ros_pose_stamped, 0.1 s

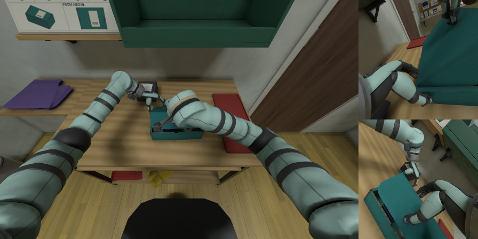R 467 33 940, 13 4 -99, 94 30 14, 59, tips 13 4 105, 18 75 105, 3 75 105. L 585 114 845, -34 -21 -91, -52 85 0, 59, tips 13 -4 104, 18 -75 105, 3 -75 105. Base. Head 0 43. Camera 168 1 1313, 60 0 -80, 0 -100 0
right_pose: {position: {x: 0.4672, y: 0.0328, z: 0.9403}, orientation: {x: 0.589, y: 0.805, z: 0.056, w: 0.042}}
right_gripper: {position: 0.0588}
right_thumb: {thumb_x: 0.0129, thumb_y: 0.0036, thumb_z: 0.1048}
right_index: {index_x: 0.0179, index_y: 0.0751, index_z: 0.1052}
right_middle: {middle_x: 0.0034, middle_y: 0.0748, middle_z: 0.1055}
left_pose: {position: {x: 0.5851, y: 0.1136, z: 0.8450}, orientation: {x: 0.266, y: -0.942, z: 0.058, w: 0.199}}
left_gripper: {position: 0.0588}
left_thumb: {thumb_x: 0.0127, thumb_y: -0.0036, thumb_z: 0.1044}
left_index: {index_x: 0.0176, index_y: -0.0753, index_z: 0.1053}
left_middle: {middle_x: 0.0032, middle_y: -0.0747, middle_z: 0.1053}
base: {forward: 0.0000, left: 0.0000, turn_left: 0.000}
head: {pan: 0.001, tilt: 0.747}

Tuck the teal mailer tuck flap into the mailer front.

right_pose: {position: {x: 0.4673, y: 0.0334, z: 0.9332}, orientation: {x: 0.586, y: 0.801, z: 0.098, w: 0.070}}
right_gripper: {position: 0.0570}
right_thumb: {thumb_x: 0.0137, thumb_y: 0.0051, thumb_z: 0.1053}
right_index: {index_x: 0.0169, index_y: 0.0741, index_z: 0.1062}
right_middle: {middle_x: 0.0034, middle_y: 0.0743, middle_z: 0.1055}
left_pose: {position: {x: 0.5848, y: 0.1136, z: 0.8448}, orientation: {x: 0.265, y: -0.942, z: 0.057, w: 0.200}}
left_gripper: {position: 0.0580}
left_thumb: {thumb_x: 0.0129, thumb_y: -0.0038, thumb_z: 0.1041}
left_index: {index_x: 0.0181, index_y: -0.0744, index_z: 0.1054}
left_middle: {middle_x: 0.0032, middle_y: -0.0749, middle_z: 0.1053}
